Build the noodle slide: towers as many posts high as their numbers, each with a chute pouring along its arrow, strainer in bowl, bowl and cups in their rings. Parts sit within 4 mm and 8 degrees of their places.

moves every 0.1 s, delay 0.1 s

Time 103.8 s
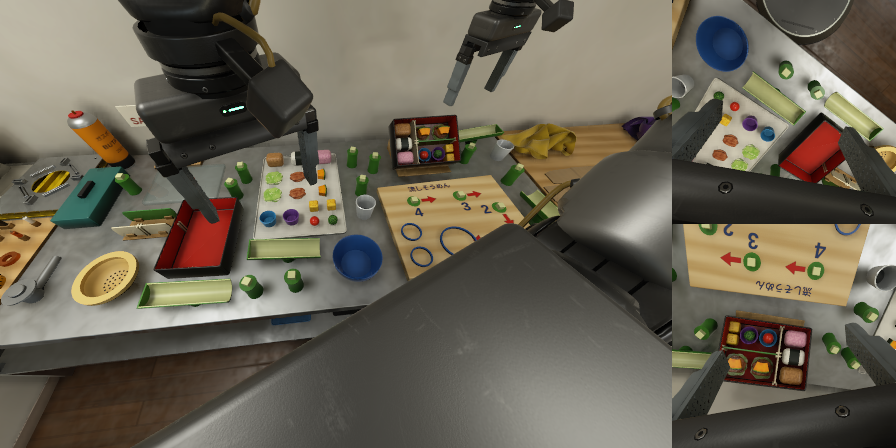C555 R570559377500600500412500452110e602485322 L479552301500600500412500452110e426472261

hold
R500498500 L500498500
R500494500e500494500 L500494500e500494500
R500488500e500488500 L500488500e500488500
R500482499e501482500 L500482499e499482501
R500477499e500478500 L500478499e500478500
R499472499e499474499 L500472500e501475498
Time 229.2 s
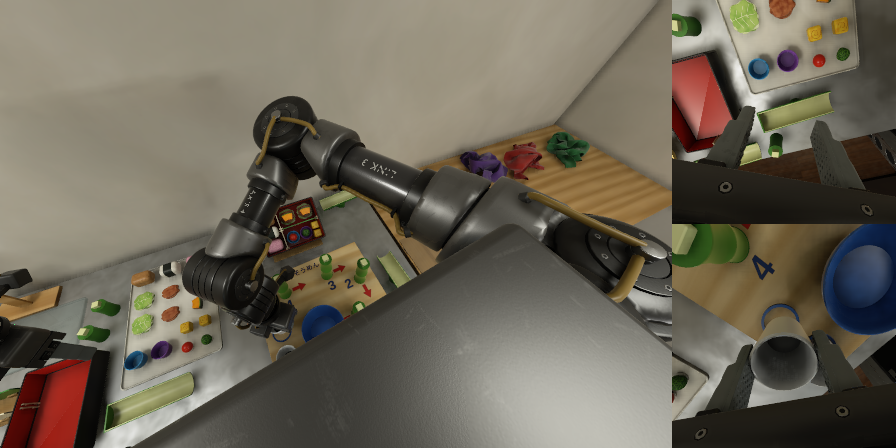C555 R462655282501600500597499475053e481560333 L381618267500600500599500489054e349530220

hold
hold
hold
hold
R501504503
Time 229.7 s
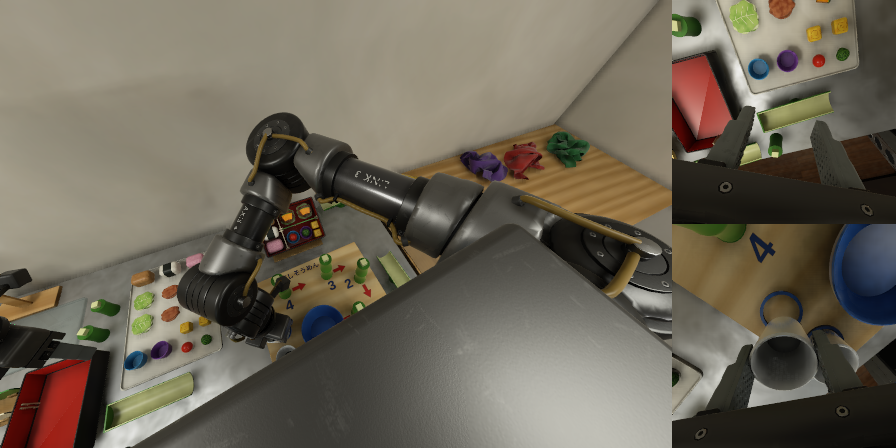C555 R461657281500600500597500475053e480561332 L381618267500600500599500489054e348530220

R502508507
R503512509
R502514508
R501516504
R500516502
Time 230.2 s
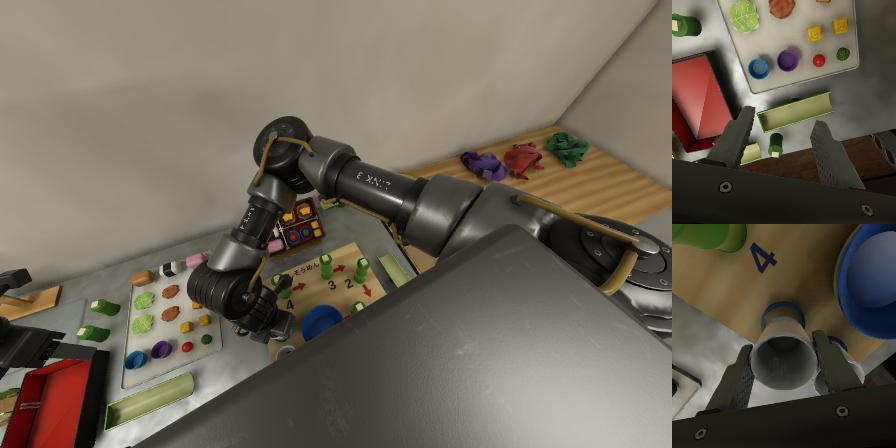C555 R462662284500600500597500476053e482566334 L381618267500600500599500489054e348530220

R501515500
R500512500
R500507500
hold
hold
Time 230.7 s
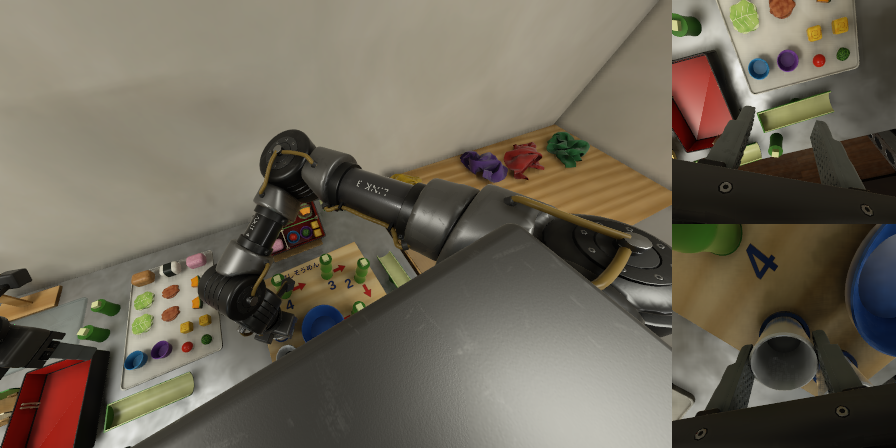C555 R462667284500600500597500475053e483570333 L381618267500600500599500489054e349530220

hold
R500500500500499501519
hold
R501500500500500500500
hold
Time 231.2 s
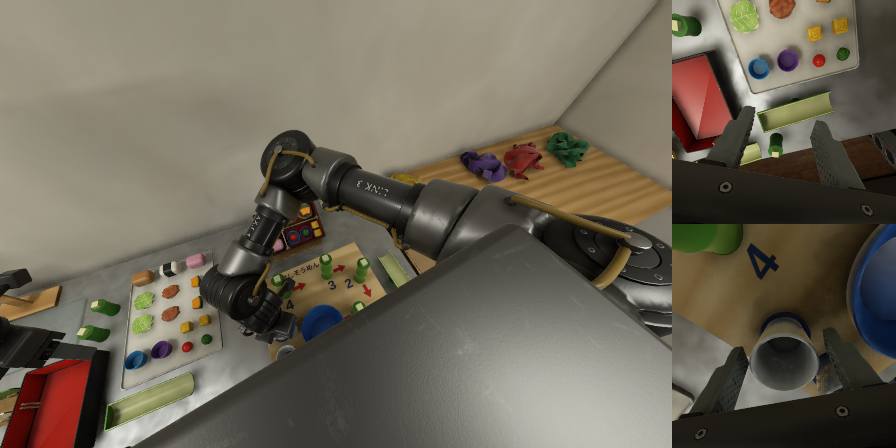C555 R462667284500600500597500476072e483570334 L381618267500600500599500489054e349530220

hold
hold
R500487500 L491504491500495500484
R502473503 L480508481500490500500
R506459510 L468514469500484500500
R512454518e513458521 L462517462500481500500
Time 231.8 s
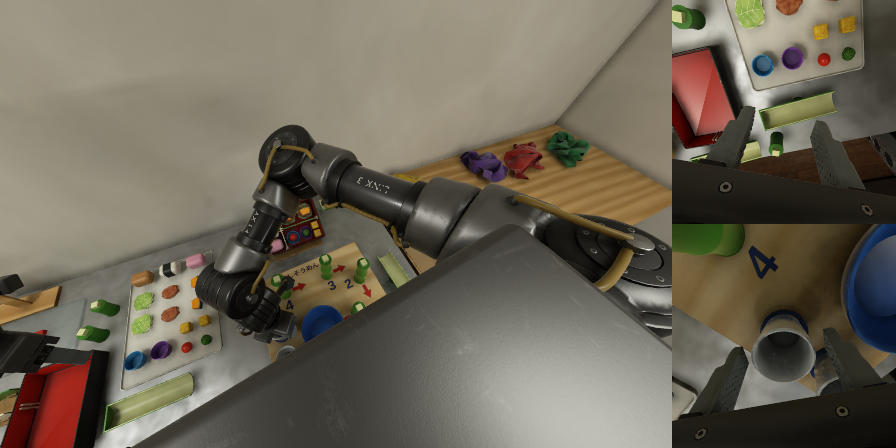C555 R463661285500600500597500476072e483563335 L376620262500600500600500498046e347534210

R518453527 L458518458500479500500
R523458533 L458518460500479500500
R528464538 L458518460500479500500
R530467540 L459518461500479500500
R531470541 L458518460500479500500
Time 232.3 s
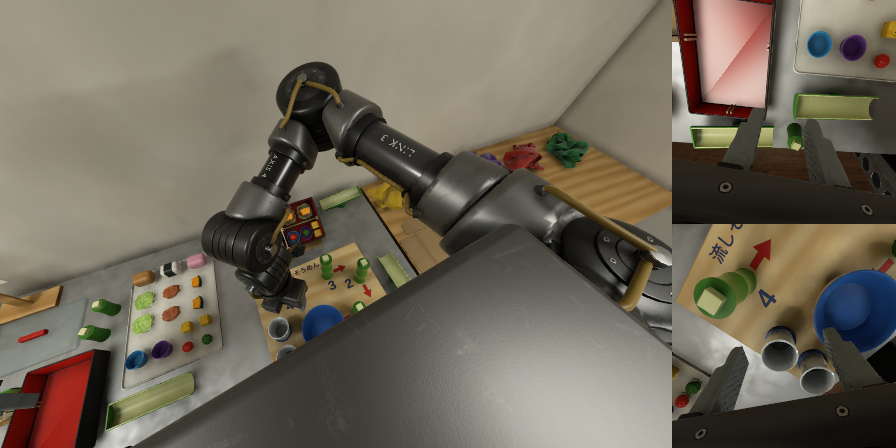C555 R473641299500600500597500476072e499545350 L356630243501600501595499532038e350547183

R532473541 L458518459500479501500
R533476541 L458518460500479501500
R536477542e561475523 L457518460500478500500
R537480541 L457517461500479500500
R539481541 L457517460500479501500
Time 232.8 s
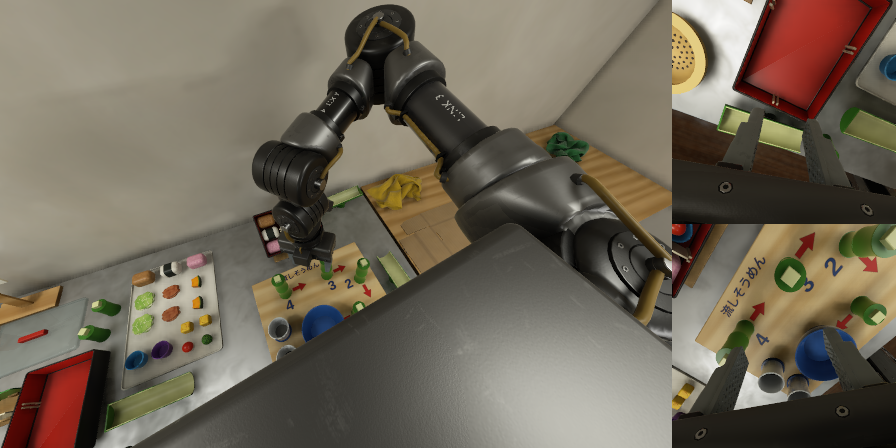C555 R489628319500600500597500476072e527533363 L336638224502600501578498563038e356554169

R541483540 L457517460500479501500
R542485540 L457518461500479501500
R544488538e568485501 L457518461500479501500
R545490537e565482495 L457518461500479501500
R547491534e565487491 L456517462500479501500
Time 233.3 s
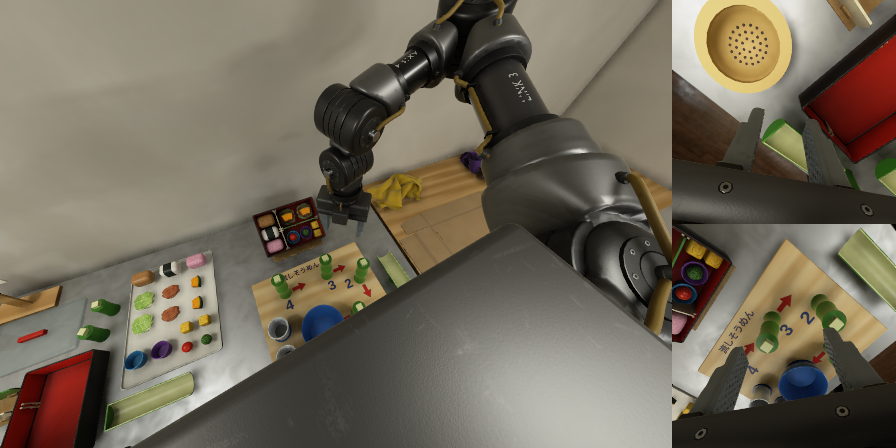C555 R509621338500600500597500476072e560526365 L315647204501600502551498586038e356555167

R548493532 L458517463500480500500
R551496529 L465514469500483501500
R551499525 L474510478500487501500
R544502518 L485505490
R532502511
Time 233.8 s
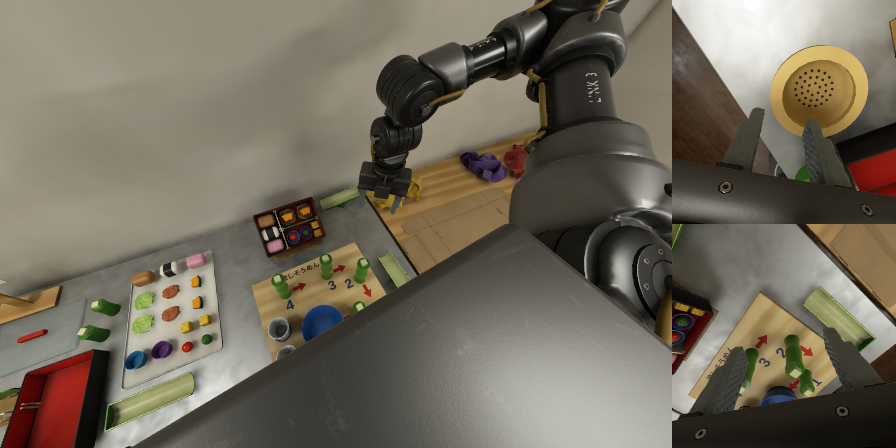C555 R532619351500600499597500476072e591529358 L299654189501600502525497597038e352555176

R518502506 L498500501
hold
hold
hold
hold
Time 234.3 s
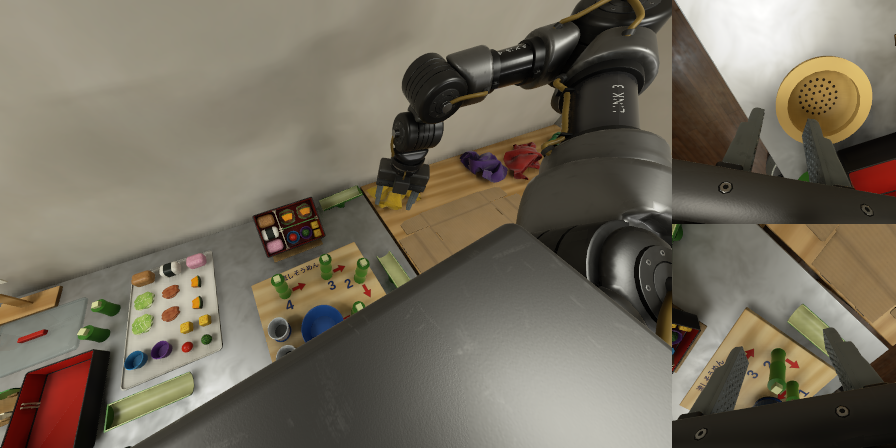C555 R539619354500600500597500476072e596531356 L299654189501600502525498597038e352555176

L500511501
L500524501
L500535500
L500537500e496519515
L500532500500499500500e499520512
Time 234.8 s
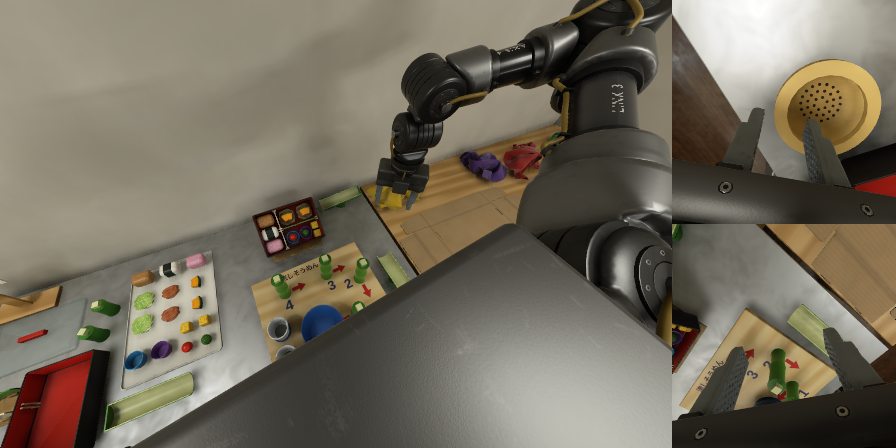C555 R539619354500600500597500476072e595530356 L298664189501600502525498597038e350559182

L501523499
L501512500
hold
hold
L500500500500500500469
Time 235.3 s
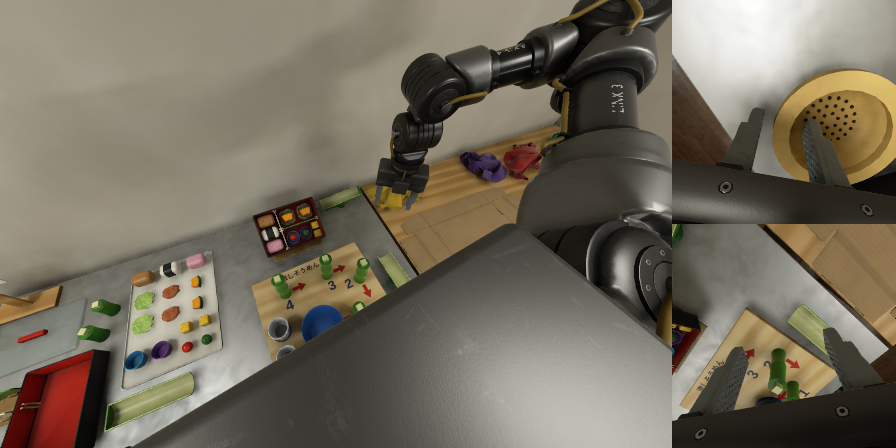C555 R539619354500600500597500476072e595531357 L298672189501600502524498597038e350564184

hold
hold
hold
hold
hold
hold
